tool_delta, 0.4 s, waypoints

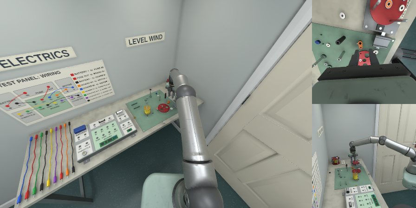R 137 627 720, -2 100 -4, 76 -1 -65, 30. Head 2 45. Camera 720, 0 71 70, 100 0 0

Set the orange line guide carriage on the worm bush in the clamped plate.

R491485555500499497500
